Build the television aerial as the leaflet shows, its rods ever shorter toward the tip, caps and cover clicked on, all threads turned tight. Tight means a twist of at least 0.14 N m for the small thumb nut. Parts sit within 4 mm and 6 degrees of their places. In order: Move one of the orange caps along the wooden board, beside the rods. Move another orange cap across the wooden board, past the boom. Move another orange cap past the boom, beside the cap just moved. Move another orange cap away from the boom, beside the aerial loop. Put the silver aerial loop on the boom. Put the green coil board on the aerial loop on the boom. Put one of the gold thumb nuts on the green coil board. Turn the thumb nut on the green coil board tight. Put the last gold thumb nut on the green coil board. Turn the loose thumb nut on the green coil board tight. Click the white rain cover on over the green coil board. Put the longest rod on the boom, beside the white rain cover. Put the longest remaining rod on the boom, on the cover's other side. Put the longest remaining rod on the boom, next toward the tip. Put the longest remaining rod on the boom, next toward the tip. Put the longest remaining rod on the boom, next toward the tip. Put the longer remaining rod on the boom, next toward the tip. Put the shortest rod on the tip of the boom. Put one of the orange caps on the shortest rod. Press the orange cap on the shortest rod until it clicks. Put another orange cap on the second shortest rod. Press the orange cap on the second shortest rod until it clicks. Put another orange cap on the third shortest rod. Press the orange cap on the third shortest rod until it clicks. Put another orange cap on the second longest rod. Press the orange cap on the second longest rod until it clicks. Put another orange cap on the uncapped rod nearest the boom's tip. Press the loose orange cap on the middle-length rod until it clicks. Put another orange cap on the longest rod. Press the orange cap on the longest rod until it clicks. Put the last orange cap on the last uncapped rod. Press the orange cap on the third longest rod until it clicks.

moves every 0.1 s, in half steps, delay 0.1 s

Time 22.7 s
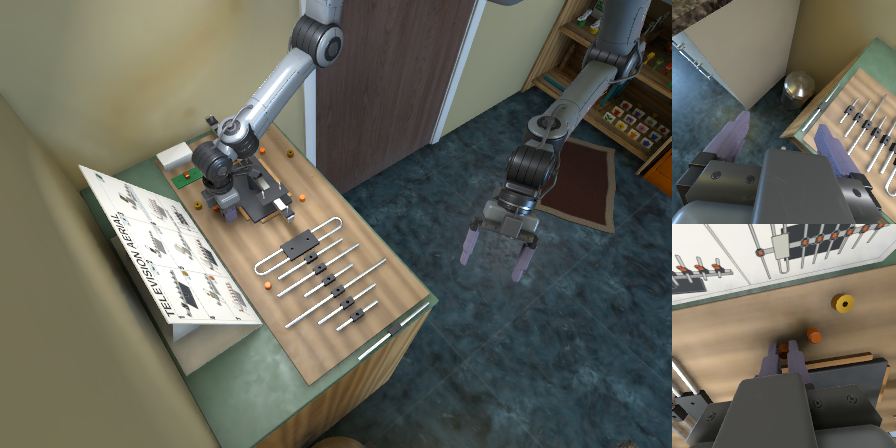C557 R437737406500600500439500579015e493650470 L583692348479576439406500533094e651640451

R502434502
R506410504
R513400511
R525402520
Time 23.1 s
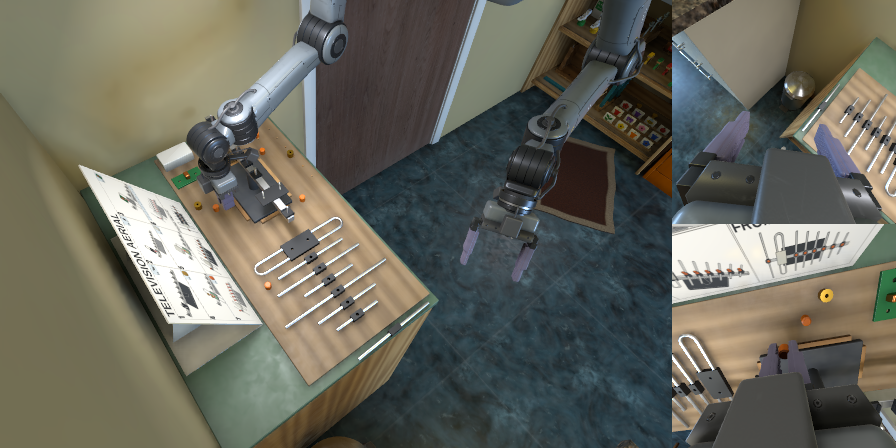C557 R438718407500600500439500579015e496651476 L583692348479576439406500533094e651640451

R544418535
R561436550
R576460561
R582482566
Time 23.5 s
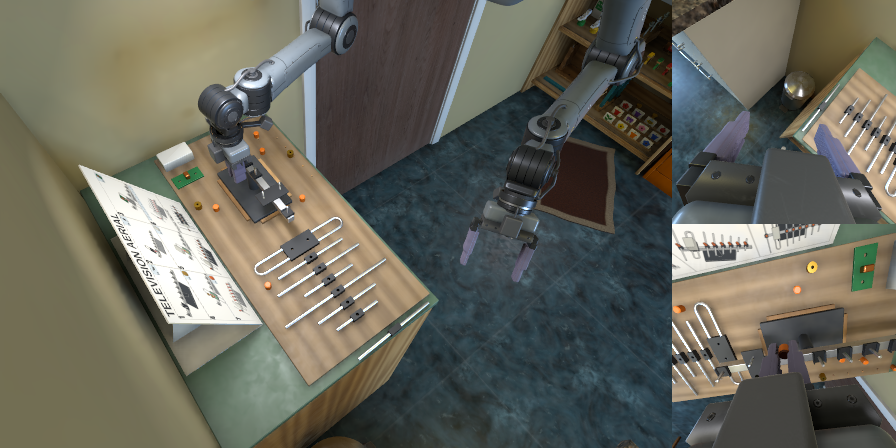C557 R451704417500600500439500579015e504653490 L583692348479577439406500533094e651640451

R584502568
R584516566
R580532563
R574546559
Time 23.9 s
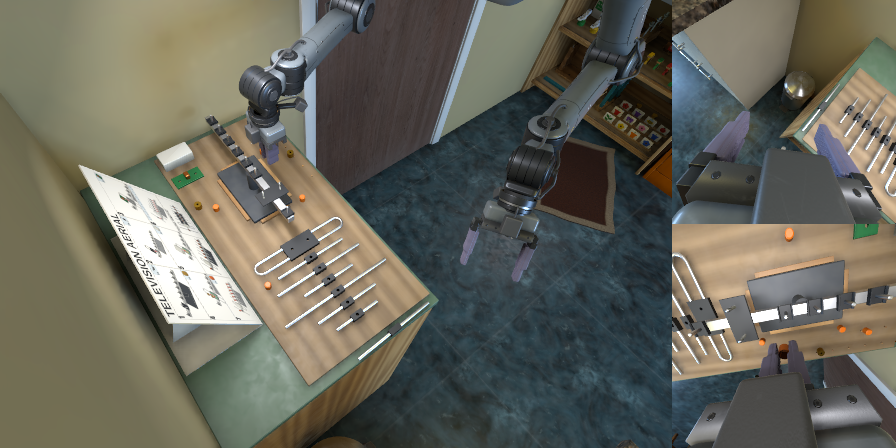C557 R469707432500600500439500579015e515650509 L583692348479577439406500533094e651640451

R565564550
R553580542
R536590528
R521590515
